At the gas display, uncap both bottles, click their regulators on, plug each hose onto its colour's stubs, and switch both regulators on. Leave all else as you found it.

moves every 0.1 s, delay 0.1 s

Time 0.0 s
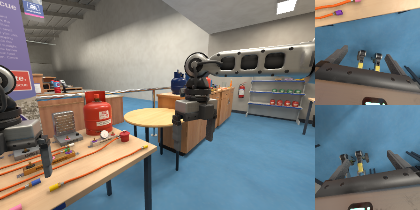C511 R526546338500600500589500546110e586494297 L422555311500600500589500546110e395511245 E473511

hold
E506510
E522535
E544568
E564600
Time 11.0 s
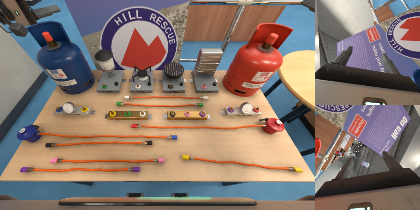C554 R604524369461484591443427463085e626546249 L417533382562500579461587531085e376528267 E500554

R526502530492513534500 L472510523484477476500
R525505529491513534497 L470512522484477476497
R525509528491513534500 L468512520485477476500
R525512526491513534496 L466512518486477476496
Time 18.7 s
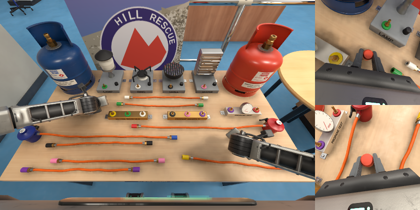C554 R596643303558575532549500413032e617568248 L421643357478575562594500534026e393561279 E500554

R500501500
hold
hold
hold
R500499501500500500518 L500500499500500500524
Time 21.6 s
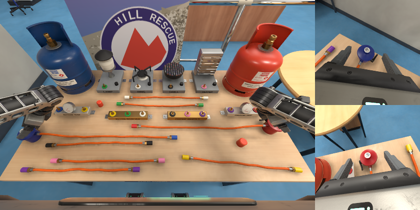C554 R629622319575566499499500400094e618561257 L361623311423558473467500594092e382555267 E500554

R500505499500500500500
L500500500
hold
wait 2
R505507501e500499503 L495506499
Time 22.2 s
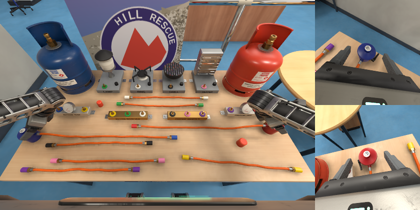C554 R630625318575566499499500400094e617563258 L361625311423558473466500594095e383557268 E500554

R509514501 L489513497
R512517501 L487516496
R511517500 L487515496
R511514500 L489513496
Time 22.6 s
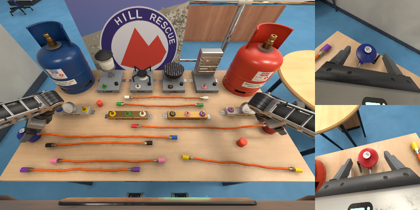C554 R633629319575566499499500400094e616563258 L358629310423558472466500594095e383558267 E500554

R508511500 L492511497
R505508500 L495508498
R503505500500500500482 L497505499500500500481
R502503500 L498502499
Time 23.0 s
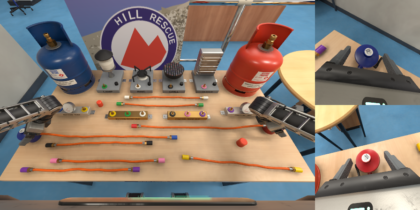C554 R636634319575566499499500400094e615565258 L354634309423558473466500594095e384560267 E500554

R501502500500500500460 L499501499500500500460
R500501500500500500460 L499500500500500500460
R500500500500500500490 L500500500500500500490
R500500500500500500490 L500500500500500500490
R500500500500500500490 L500500500500500500490
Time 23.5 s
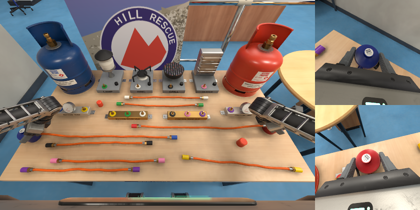C554 R637635319575566499499500400067e615565258 L353635309423558473466500594067e384560267 E500554

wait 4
R500489500 L500489500e496491500
R499477500 L500477500500499500500
R498463501 L500463503500500500500
R495456501500499500500 L501454505500502500500
